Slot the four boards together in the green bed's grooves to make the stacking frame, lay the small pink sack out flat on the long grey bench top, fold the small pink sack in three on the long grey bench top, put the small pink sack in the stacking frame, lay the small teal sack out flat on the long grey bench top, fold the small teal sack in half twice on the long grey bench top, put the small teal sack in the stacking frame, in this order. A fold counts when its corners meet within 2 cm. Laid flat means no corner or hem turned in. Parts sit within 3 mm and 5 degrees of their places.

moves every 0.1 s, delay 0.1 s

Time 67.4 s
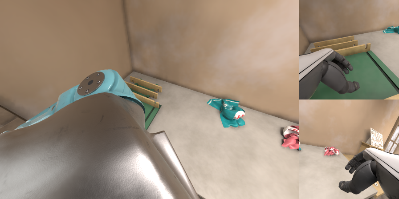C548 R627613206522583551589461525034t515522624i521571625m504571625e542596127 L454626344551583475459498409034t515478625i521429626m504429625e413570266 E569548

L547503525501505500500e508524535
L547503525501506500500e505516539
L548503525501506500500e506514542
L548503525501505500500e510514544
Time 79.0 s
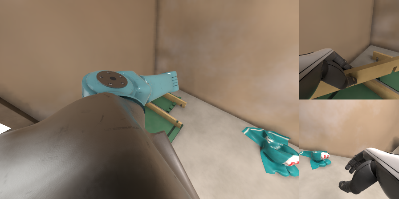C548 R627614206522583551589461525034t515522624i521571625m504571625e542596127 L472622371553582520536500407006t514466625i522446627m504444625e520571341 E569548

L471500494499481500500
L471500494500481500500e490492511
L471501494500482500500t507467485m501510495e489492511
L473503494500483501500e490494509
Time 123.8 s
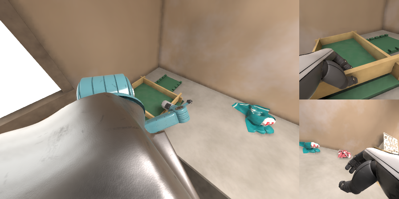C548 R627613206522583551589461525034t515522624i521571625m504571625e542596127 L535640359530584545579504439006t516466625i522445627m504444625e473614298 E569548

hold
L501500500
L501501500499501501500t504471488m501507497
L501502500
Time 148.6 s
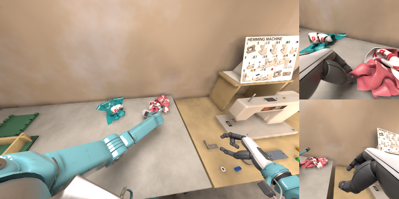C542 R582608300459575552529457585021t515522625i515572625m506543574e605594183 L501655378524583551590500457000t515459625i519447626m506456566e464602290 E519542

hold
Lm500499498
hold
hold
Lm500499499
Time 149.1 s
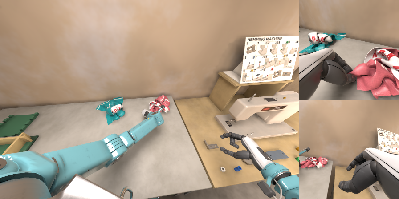C542 R582608300459575552529457585021t515522625i515572625m506543574e605594183 L501655378524583551590500457000t514459625i519447626m506456563e464602290 E519542

hold
hold
hold
hold
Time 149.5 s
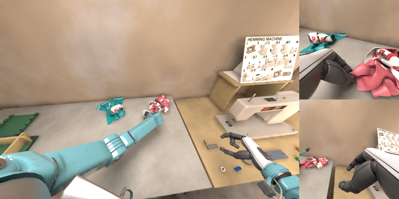C542 R582608300459575552529457585021t515522625i515572625m506543574e605594183 L501655378524583551590500457000t514459625i519447626m506455563e464602290 E519542

hold
hold
hold
hold
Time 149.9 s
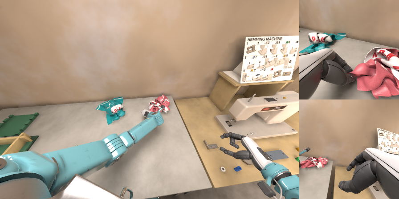C542 R582608300459575552529457585021t515522625i515572625m506543574e605594183 L501655378524583551590500457000t514459625i519447626m506455563e464602290 E519542

hold
Lt503488496i500513495
hold
Lt503488496
Lt503490497i501511496
L500501499t503493498i501508498m500500501
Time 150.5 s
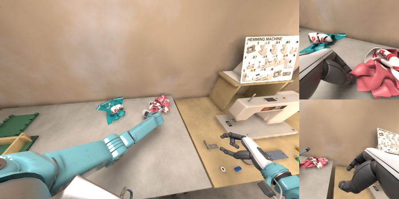C542 R582608300459575552529457585021t515522625i515572625m506543574e605594183 L501655378524583551590500457000t513459624i517448626m506455562e464602290 E519542

Lm500501502
hold
Lt503491497i501509497
hold
Lt503489497i502511497m500500499
Lt503488496i502512496
Lt503487496i502513495m500499499
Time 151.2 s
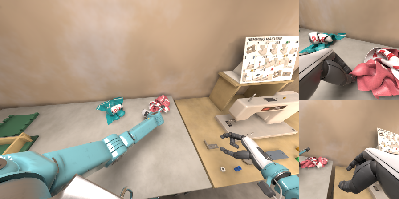C542 R582608300459575552529457585021t515522625i515572625m506543574e605594183 L501655378524583551590500457000t513459625i517448626m506456564e464602290 E519542

Lt503485495i502513495
hold
hold
Lm500500499
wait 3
L500494500
L501486498
L501475496t503488496i502511496
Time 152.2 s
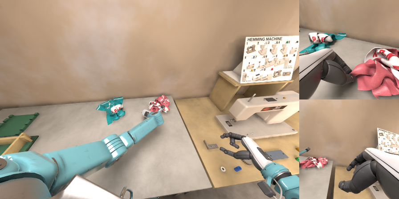C542 R582608300459575552529457585021t515522625i515572625m506543574e605594183 L501654377524583551590500457000t513459625i517449626m506455562e464602290 E519542

L501467494t502492497i501508497
L501463493t502492498i501507498m500500501
L502462493501501500500t503491497i502509497
R499501501500500501500 L503462494502503501500t503489497i502510497
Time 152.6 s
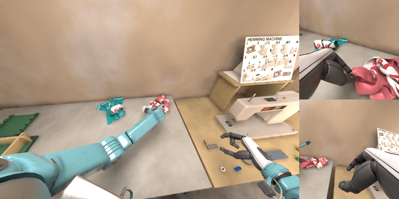C542 R582608300459575552529457585021t515522625i515572625m506543574e605594183 L502641375524583551590500457000t513459625i517448626m506455562e461604288 E519542

R499502502499500502500 L504462494503504501500t503488496i502511496e494499503
R499503503499500502500 L505462495504505502500t503486495i502512495e493499504
R498504504499500503500t500501500i500499500 L506462495506507503500t503484495i502513495e494499504
R498505506499500504500t500505499i500497500 L509459495508510504500t503482495i502514495m500500499e493499504
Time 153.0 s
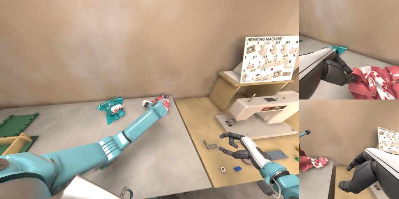C542 R581609300457574552530458586021t515522625i515572625m506543574e605594184 L503625373526581553587504452000t514460625i518450625m506455563e459604289 E519542

R497506507499500505500t500501500i500499500 L510455495510512504500t502484496i501511496e491498506
R496507508498500506500t500505499i500497500 L511453496511513504500t501488497i498508497e490497508
R496507508498500506500t500499500i499500500 L512453496512514505500t501490497i497506497m500500501e490495510
R497507508498500506500 L512453496512515505500m500501502e490494511
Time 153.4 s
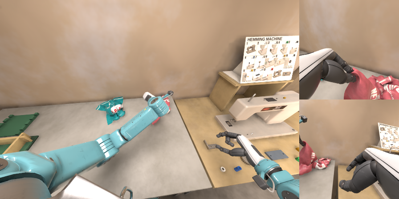C542 R580612303452572550533462586017t515524624i515570625m506543574e605596187 L507606371531575559578516439000t513460626i519450626m506455562e455603291 E519542

R497507507498500506500i500501500 L511453496512514505500t504489497i501508497m500501503e490492512
R496508508498500506500 L512453496512514505500e490489515
R496508508499500506500 L512453496512514504500e488486518
R496507508499499506500 L511453496512515505500e488485518
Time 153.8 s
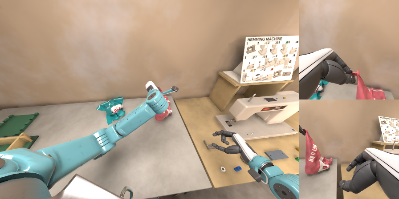C542 R578615306445569548536468587018t515524624i515570625m506543574e605598190 L513586369538566564562533429000t511461626i517450625m506456565e451600297 E519542

R497507507498499506500 L511453496512515505500e491484517
R497507507498500506500 L512453496511514505500e493484517
R496508508498500506500 L511453496511514504500e493482517
R497507508498500506500 L511453496512515504500e492481517
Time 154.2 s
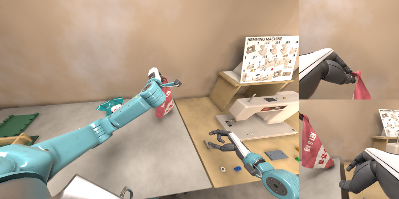C542 R576617309440565546538472588018t515524624i515570625m506543574e605599194 L517568368546559566546548425000t511461626i517450625m506456565e447593304 E519542

R497507508498500505500 L511452496512515505500m500500501e492479517
R496507508499500506500 L511452496512514505500e493477517
R496508508499500506500 L511452496512514504500e493475516
R497508507498500506500 L511453497512515504500i501507498e492474516
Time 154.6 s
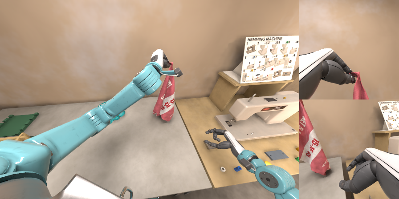C542 R574620313433560544540479589018t515524624i515570625m506543574e604600198 L523545366557551564524565428000t511461626i517451625m506456566e445584312 E519542

R496507507498500506500 L511453497512515505500t505486496i502508497m500500499e493472515
R496507508498500506500 L511453497512515505500t505485496i502510497m500500498e493470514
R497508508498500506500 L511452496512515504500t505485496i502512496e494468513
R497508508498500506500 L511452497511514504500t505484495i501513495m500499498e494466512
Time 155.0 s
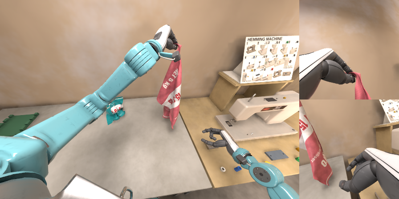C542 R572624316428555543541485590018t515524624i515570625m506543574e604601202 L529524364567544559504578438000t511460625i518450625m506456565e442572318 E519542

R496508508498500506500 L511452497511514505500t505482494i501514494m500499498
R496507507499500505500 L511453497512514505500
R496507507499500505500 L510456497511514504500
R497506506498500505500 L509462498509512503500
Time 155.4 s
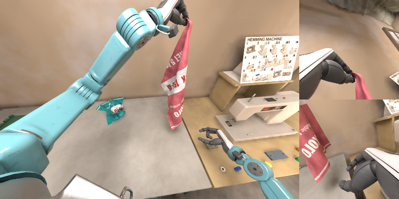C542 R571627319423550541542491590018t515524624i515570625m506543574e603602206 L534504362576540552486587453000t511459625i517450625m506455563e440556323 E519542

R498505505498500504500 L507469499508510503500
R499503503 L505479499506507502500
R499502502500500501500 L502487499503504501500t505485496i502512496
L501494500t505489497i501508497
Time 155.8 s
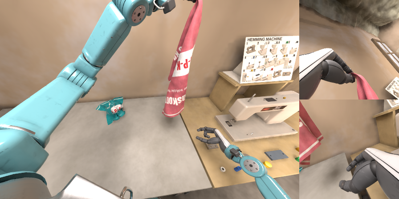C542 R570629321421546540543495590018t515524624i515570625m506543574e602603208 L537491361581538545476591466000t511459625i517450625m506455563e439545324 E519542

Lt505490497i501507497m500500501
Lt505489497m500501502
hold
Lm500501502
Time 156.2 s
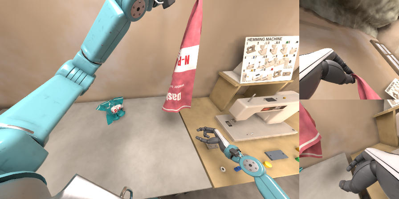C542 R569629322421546540543495590018t515524624i515570625m506543574e601603209 L537489361581538544476591467000t510461626i517451625m506455564e439543324 E519542

hold
B499499503
B498496513
B497490528
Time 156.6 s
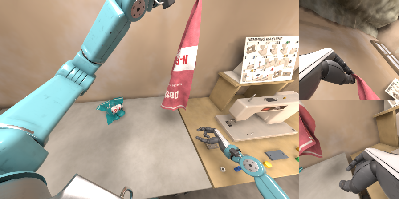C542 R569629322421546540543495590018t515524624i515570625m506543574e601603208 L537489361581538544476591467000t510461626i517451625m506456565e440543324 E519542

B496485543
B495480555
B495477563
B494476568
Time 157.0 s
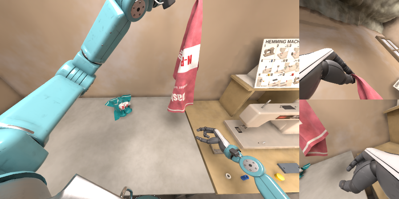C542 R569629322421546540543495590018t515524624i515570625m506543574e601603209 L537489361581538544476591467000t510461626i517451625m506456565e440543324 E519542

B494476570
R500500500 B494476568
B495478562
B496481552
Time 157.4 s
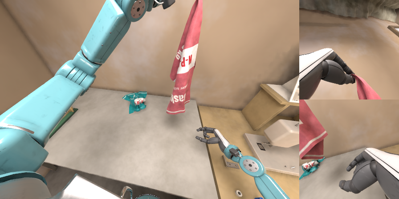C542 R569629322421546540543495590018t515524624i515570625m506543574e603603211 L537489361581538544476591467000t510461626i517451625m506456565e438543322 E519542

B496486540
B497492525
B499497510
hold
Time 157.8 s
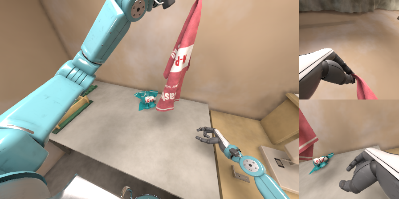C542 R569629322421545540543495590018t515524624i515570625m506543574e601603209 L537489361581538544476591467000t510461626i517451625m506456565e439543325 E519542

hold
hold
hold
hold
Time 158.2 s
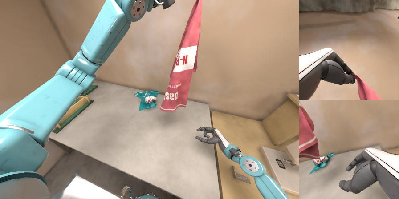C542 R569629322421546540543495590018t515524624i515570625m506543574e601603209 L537489361581538544476591467000t510461626i517451625m506456565e440543324 E519542

hold
hold
hold
E492501
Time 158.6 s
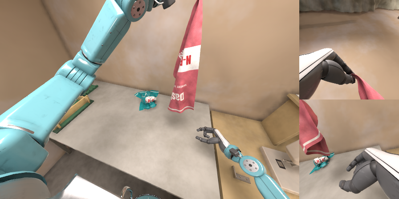C542 R569629322421546540543495590018t515524624i515570625m506543574e601603209 L537489361581538544476591467000t510461626i517451625m506456565e440543324 E519542

E469506
E442512
E427516
E435515
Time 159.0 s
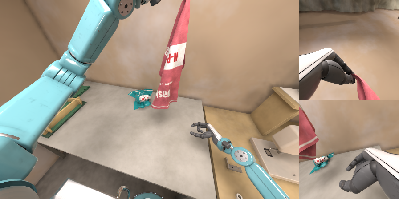C543 R559629329417546531533495594018t515524624i515570625m506543574e603603220 L523489365576538553479591465000t510461626i517451625m506456565e430543318 E513543

hold
hold
hold
hold
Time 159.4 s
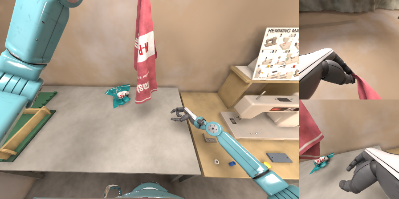C546 R536628339412546513512495599018t515524624i515570625m506543574e603602242 L493488367563538568487591461000t510461626i517451625m506456565e412542301 E501546

hold
hold
hold
hold
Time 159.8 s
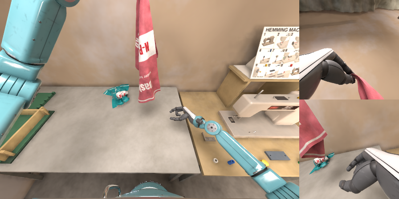C546 R535627340412546512511495599018t515524624i515570625m506543574e602602244 L492488367562538568488591461000t510461626i517451625m506456565e412542300 E500546

hold
hold
hold
hold
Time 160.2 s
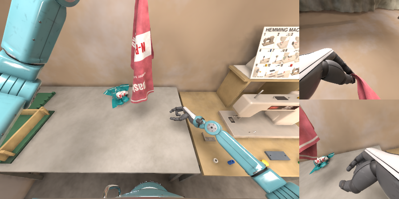C546 R535627340412546512511495599018t515524624i515570625m506543574e603602244 L492488367562538568488591461000t510461626i517451625m506456565e412542300 E500546

hold
hold
hold
hold
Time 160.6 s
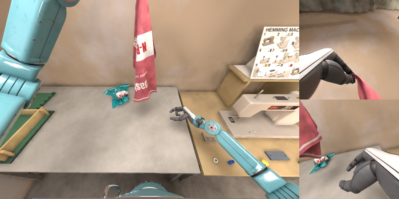C546 R535627340412546512511495599018t515524624i515570625m506543574e603602244 L492488367562538568488591461000t510461626i517451625m506456565e412542300 E500546

hold
hold
hold
hold
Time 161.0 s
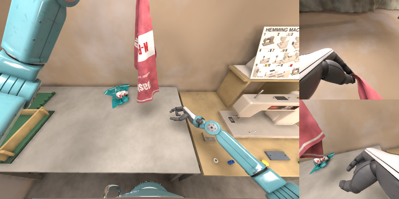C546 R535627340412546512511495599018t515524624i515570625m506543574e602602244 L492488367562538568488591461000t510461626i517451625m506456565e412542300 E500546

hold
hold
hold
hold
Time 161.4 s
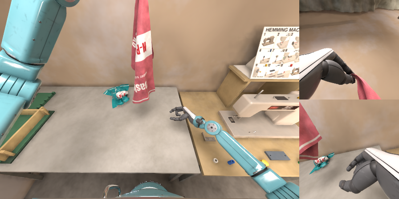C546 R535627340412546512511495599018t515524624i515570625m506543574e603602244 L492488367562538568488591461000t510461626i517451625m506456565e412542300 E500546

hold
hold
hold
hold
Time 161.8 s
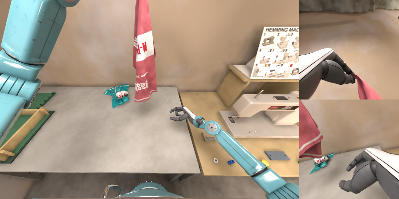C546 R535627340412546512511495599018t515524624i515570625m506543574e603602244 L492488367562538568488591461000t510461626i517451625m506456565e412542300 E500546

hold
hold
hold
hold
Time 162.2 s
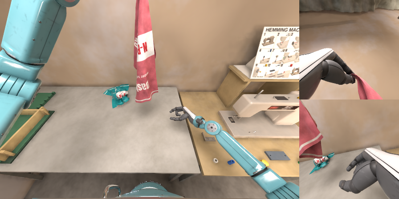C546 R535627340412546512511495599018t515524624i515570625m506543574e602602244 L492488367562538568488591461000t510461626i517451625m506456565e412542300 E500546

hold
hold
hold
hold
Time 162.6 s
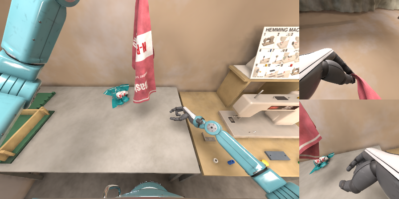C546 R535627340412546512511495599018t515524624i515570625m506543574e603602244 L492488367562538568488591461000t510461626i517451625m506456565e412542300 E500546

hold
hold
hold
hold
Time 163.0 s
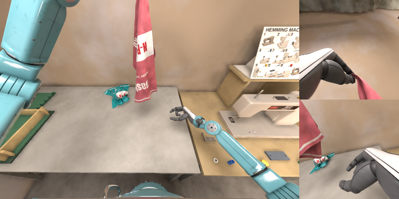C546 R535627340412546512511495599018t515524624i515570625m506543574e603602244 L492488367562538568488591461000t510461626i517451625m506456565e412542300 E500546

hold
hold
hold
hold
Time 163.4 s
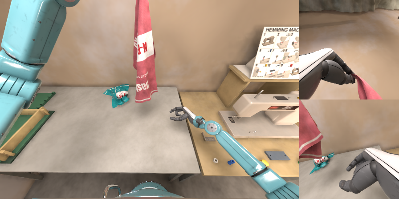C546 R535627340412546512511495599018t515524624i515570625m506543574e603602244 L492488367562538568488591461000t510461626i517451625m506456565e412542300 E500546

hold
hold
hold
hold
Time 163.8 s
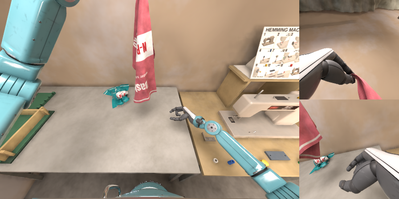C546 R535627340412546512511495599018t515524624i515570625m506543574e603602244 L492488367562538568488591461000t510461626i517451625m506456565e412542300 E500546

hold
hold
hold
hold
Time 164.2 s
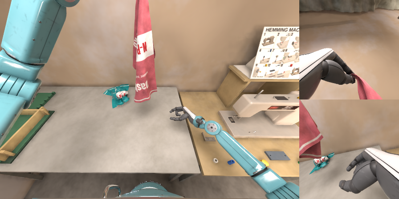C546 R535627340412546512511495599018t515524624i515570625m506543574e603602244 L492488367562538568488591461000t510461626i517451625m506456565e412542300 E500546

hold
hold
hold
hold
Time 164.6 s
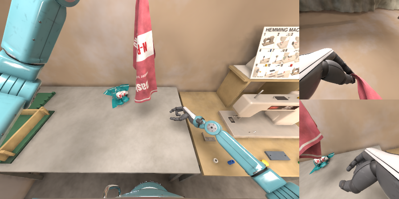C546 R535627340412546512511495599018t515524624i515570625m506543574e603602244 L492488367562538568488591461000t510461626i517451625m506456565e412542300 E500546

hold
hold
hold
Re504496502
Re514488508
